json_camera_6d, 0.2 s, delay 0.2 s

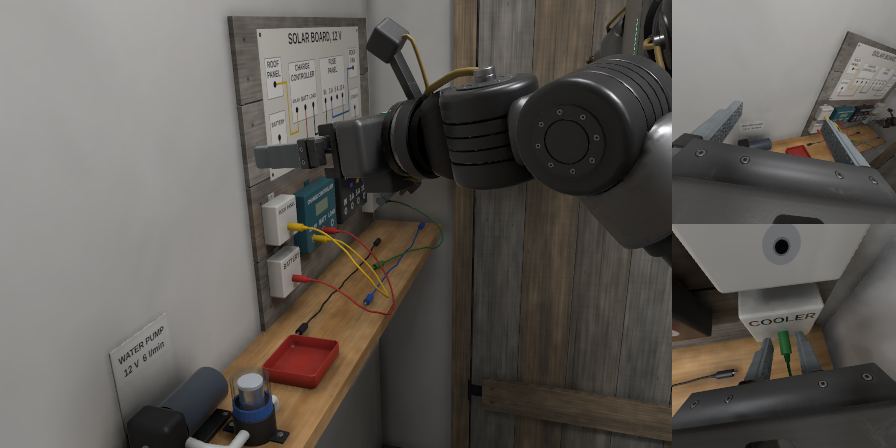R 136 -75 1657, -59 57 57, 34 -46 82, 32. L -23 -78 584, -68 -4 73, 72 -25 65, 110. Base. Camera 553, -6 -95 -31
{"right": {"position": [0.136, -0.075, 1.657], "rotation": [-0.732, -0.677, -0.078, 0.342, -0.464, 0.817], "gripper": 0.032}, "left": {"position": [-0.023, -0.078, 0.584], "rotation": [-0.155, -0.967, -0.200, 0.717, -0.250, 0.651], "gripper": 0.110}, "base": [0.000, 0.000, 0.000]}

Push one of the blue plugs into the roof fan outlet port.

{"right": {"position": [0.160, -0.099, 1.633], "rotation": [-0.719, -0.695, -0.019, 0.408, -0.443, 0.798], "gripper": 0.032}, "left": {"position": [-0.022, -0.079, 0.584], "rotation": [-0.155, -0.967, -0.200, 0.717, -0.249, 0.651], "gripper": 0.110}, "base": [0.000, 0.000, 0.000]}
